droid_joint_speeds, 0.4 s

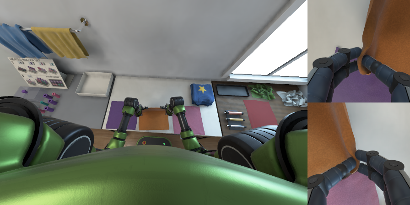R joints -16 -11 105 15 -103 20, 422 -96 875, 46 14 -88, 89 -14 44, 0, tips 0 -12 144, 12 3 147, -12 3 146. L joints -11 -15 109 15 -102 24, 404 132 874, 47 -7 -88, -86 -27 -43, 0, tips 0 12 145, 12 -4 147, -12 -3 146. Torso joints 748. Base. Head 3 66. Camera 92 3 1730, 41 2 -91, 5 -100 0

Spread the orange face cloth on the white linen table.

[-0.09, -0.40, 0.28, -0.09, 0.38, -0.19, 1.00, 0.000, 0.000, 0.000, 0.000, 0.000, 0.000, 0.000, 0.000, 0.000, -0.17, -0.40, 0.25, -0.12, 0.42, -0.11, 1.00, 0.000, 0.000, 0.000, 0.000, 0.000, 0.000, 0.000, 0.000, 0.000, 0.000, 0.000, 0.000, 0.000, 0.00, 0.00]
